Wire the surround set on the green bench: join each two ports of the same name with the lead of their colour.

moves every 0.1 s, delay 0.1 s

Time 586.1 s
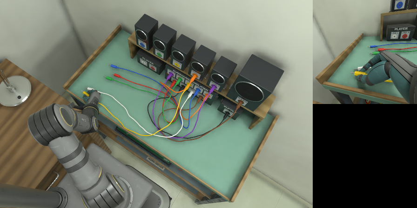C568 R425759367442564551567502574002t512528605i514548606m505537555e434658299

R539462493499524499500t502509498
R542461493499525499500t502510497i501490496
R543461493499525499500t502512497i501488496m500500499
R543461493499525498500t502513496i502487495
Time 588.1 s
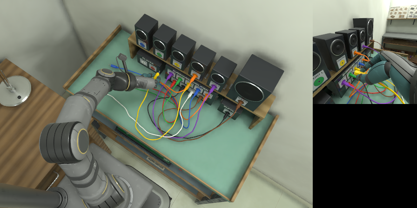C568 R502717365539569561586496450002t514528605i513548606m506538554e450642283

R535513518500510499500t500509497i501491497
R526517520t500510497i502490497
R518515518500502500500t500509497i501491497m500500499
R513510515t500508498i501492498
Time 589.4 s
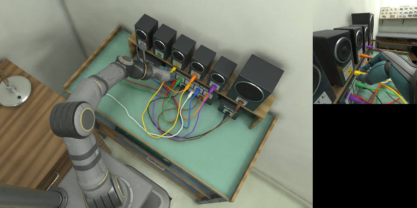C568 R516723374547569556580495440002t513528605i513549606m506538554e449653300

R504500505
R504499504
hold
hold
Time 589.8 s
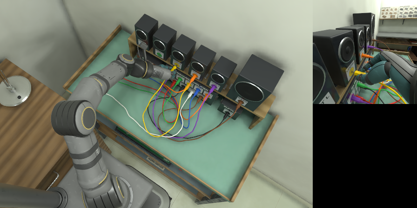C568 R517723376547569556580495440002t513528605i513549606m506538554e450654301

R501500501
Ri502491497
Rt501510497i502489496
Rt501511496i502488495m500500499
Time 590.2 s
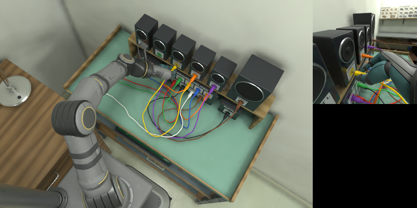C568 R517723376547569556580495440002t513528605i513548606m506538555e450654302

Rt501514496i502487495
R502500501500499500500t501513496m500500498
R503501501500498500500t501509498i501492498
R504501502i501492497m499500500
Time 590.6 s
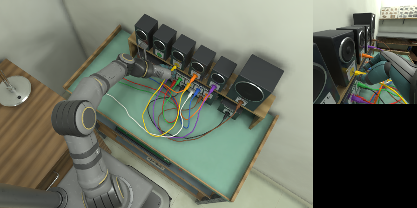C568 R517723376546569556580495440002t513528605i513548606m506538554e450654302

R505501503t502510497i502490497m500500501
R506500504t502511496i502488495
R506500505t502513495i502487495m500500499
R504500505t502514495i502486494m500500499
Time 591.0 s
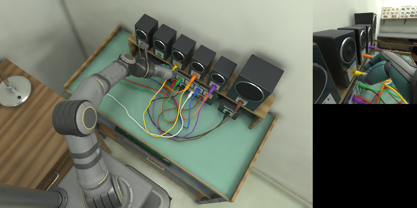C568 R518723377546569557580495441002t512528605i513548606m505538554e450654302

Rt503516495i502485494
Rt504515495i503485494
hold
hold
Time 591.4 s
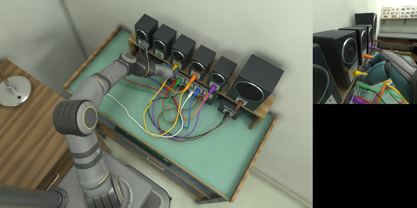C568 R518723378546569557580495441001t511529604i513548606m505538553e450654302

R503502505500503500500t505518494i503482493
R502504507500508500500t506525490i504475488
R502504509500512500500t506526489i505474487
R503504510500514500500
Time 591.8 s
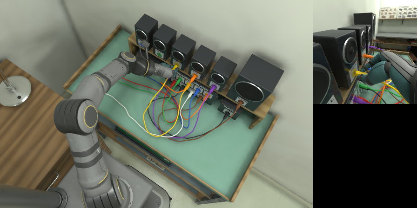C568 R518723378549569554578495437001t511530604i513548606m505538553e451655304

R504503511500513500500t507525489
R504502511500511500500
R505502512500508500500
R505501511500507501500t506524489
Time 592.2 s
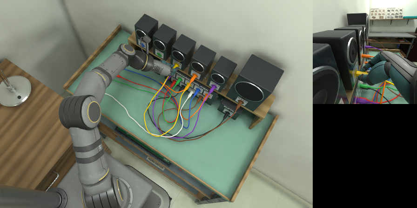C568 R519723379556568547568495427000t509531604i513549606m505538553e451660308

R505501510
R505502509
hold
hold
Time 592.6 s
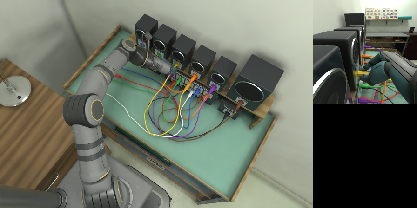C568 R519723380558569543564495423000t506533603i513550606m505538553e453663311

hold
R503502504
R501501501e495500499
R500500499
R499499497
hold
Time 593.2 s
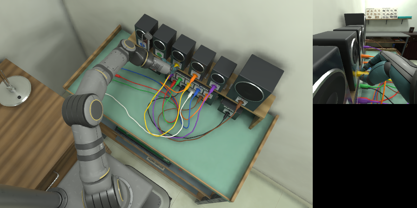C568 R519723380558569543564495423000t507533603i513550606m505538553e452663310

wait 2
Rt506516494i504479491
Rt505513495i503483493
Rt506516494i504480492
Rt504514495i503484494
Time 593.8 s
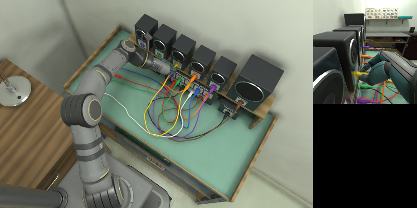C568 R519722380558569544564495423000t508532603i513549606m505538553e451662310

R501499500t502505499i501494499
R501499500500499500500t500499500i500501500
R502499500500493500500i499501500
R502499499500488500500t500498500i499501499
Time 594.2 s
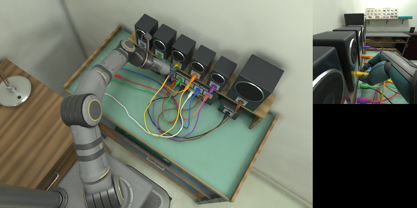C568 R519722380558569544564495424001t508531604i514551607m505538553e451662310

R502497498500486500500t500498499i499502499
R500494496500487500500t501494500i499505499m500500501
R498488493501487500500t504491500i500508499m500500502
R496483490501484500500t504493501i500506499m500499506
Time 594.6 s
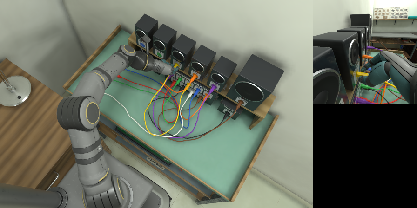C568 R519722379552569551574495433004t507528603i513553606m505538553e451658306

R492477486501481501500t504496501i500502500m500499504
R488476485500479501500m500499506
R481481489500477502500m500500505
R474489495501476502500
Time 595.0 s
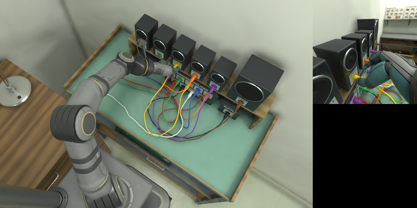C568 R517716377543568559583496445014t511521604i513558605m505537557e451649295

R468498502501475502500
R463504508501475502500
R461508511501475502500
R460510513501475502500e497496490
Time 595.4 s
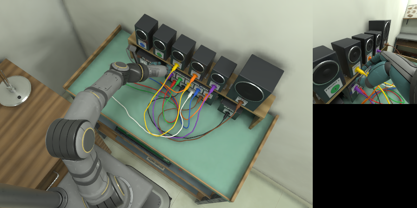C568 R506713376522568570596498472013t512521604i513558606m505537562e453643285

R461513513501475501500
R462515512501474501500
R464518512501474501500
R466521512500474502500
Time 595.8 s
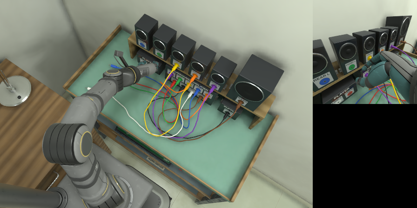C568 R494716380504568574600499496013t512521604i513558606m505537562e452642283

R468524511500475502500
R469527510500475502500
R470529510500475502500
R471531510500474502500
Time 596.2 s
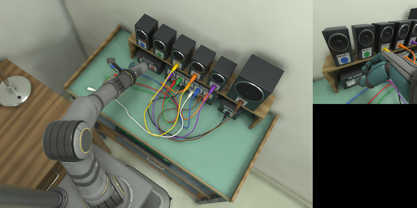C568 R481724384481567572596500526013t512521604i513558606m505537562e452643285

R471532511501474502500
R472534511501474503500
R472535511501474503500
R473535510501474503500
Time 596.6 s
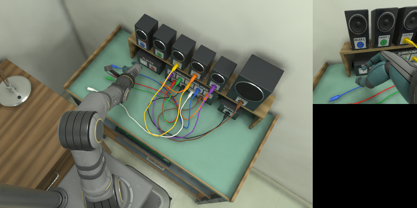C568 R473733387464567565587501549013t512521604i513558606m505537562e458646292

R474536510501474503500
R475536510502474503500
R478537509502474502500
R482537508502475502500e523534529
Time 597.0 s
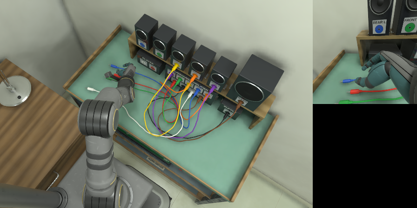C568 R462746391443565550568503573013t512521604i513558606m505537562e466653302

R488536505501478502500
R494533503501482501500
R498528501500488501500
R501521500
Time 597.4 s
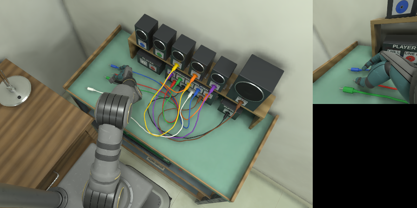C568 R457758392431563536548503588013t512521604i513558606m505537562e473663310

R501513500
hold
hold
hold
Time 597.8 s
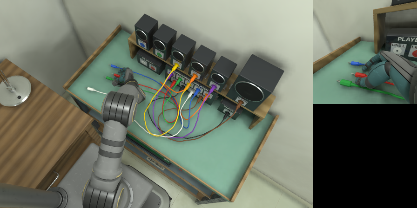C568 R457763392429563532543503590013t512521604i513558606m505537562e475668313

R501500499
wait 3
R501502500t500505500i500494500
R500505500
R500505499i501494500
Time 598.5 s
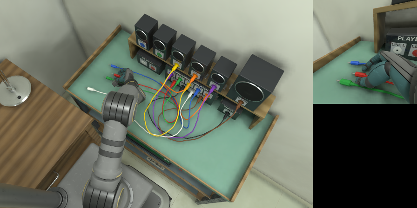C568 R457764392429563532543503590010t512523604i513556606m505537562e475668313

Rt501504500i501493500
R501501499t501504500i501494500
Rt500504500i500493500
Rt500502500i500496499
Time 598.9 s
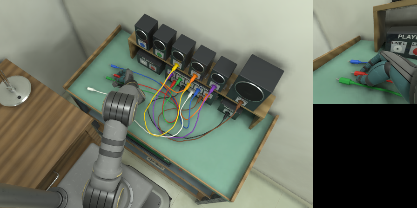C568 R457765392429563532543503590003t513527605i513550606m505537562e475669314

Rt500507498i501491497m500500499
R501501500500500500500t501512495i502487494m500500497
Rt501515495i503487494
Rm500500497
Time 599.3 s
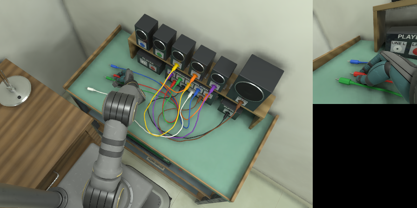C568 R457765392429563532543503590002t513526605i513546606m505537560e476669314

Rm500500497
R500500500t501513496i501488495
hold
R500499500500501500500m500500497
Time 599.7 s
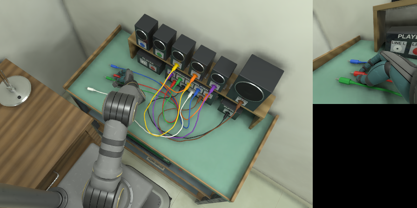C568 R457765392429563532543503590002t513527604i515547606m506537557e476669314

R500497500500504500500
R500493499500508500500
R501488498500514499500t501510497i500492497m500500498
R502485496500518499500t501506498i500495498m500501498
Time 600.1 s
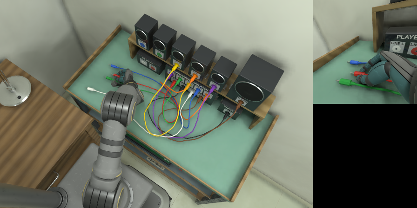C568 R457764392431563535547503588002t513527604i515547606m506537555e475668314

R503484494500522499500i500495498m500501499
R505485491500524499500m500500501
R508486489500525499500
R510488487500526498500t502508498i501493498
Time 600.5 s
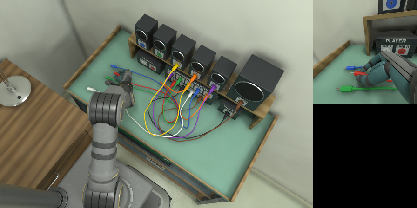C568 R458759391442564550567502575003t513527604i514548606m506537554e468662311

R512488486500526498500t501509498i501491497m500500499
R512489486500526498500t502510497i502490496
R512489487500526499500t502511497i502488496
R513489487500526499500t501513496i502487495m500501499
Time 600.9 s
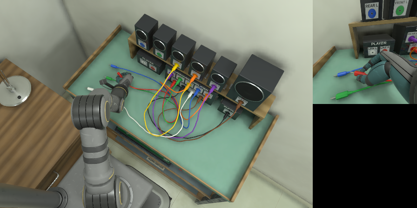C568 R462755387459565564585501553002t513528604i514548605m506537553e459658307

R513490488500526499500
R513491489501526499500
R513492490501526499500
R514493492500526499500e481502497
